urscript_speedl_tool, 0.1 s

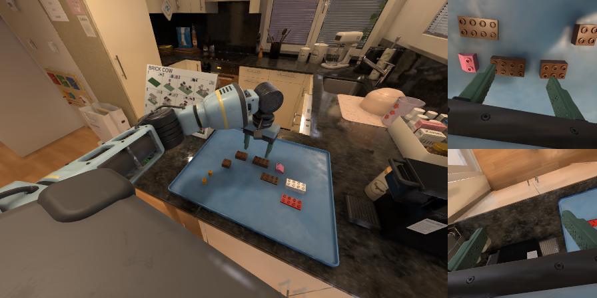R 353 217 -41, 0 100 0, -87 0 50, 110. L 126 394 418, 0 100 -1, -83 0 56, 75. Base. Head 30 43. Camera 1385, 0 68 73, 100 0 0

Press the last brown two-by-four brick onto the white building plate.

speedl(in_tool([0.000, 0.000, 0.000, 0.00, 0.00, 0.00]), a=5) # right
rq_move(0) # right
speedl(in_tool([-0.019, -0.054, 0.067, 0.03, 0.01, -0.29]), a=5) # left
rq_move(80) # left
set_base([0.000, 0.000, 0.00])
set_head([0.00, 0.00])
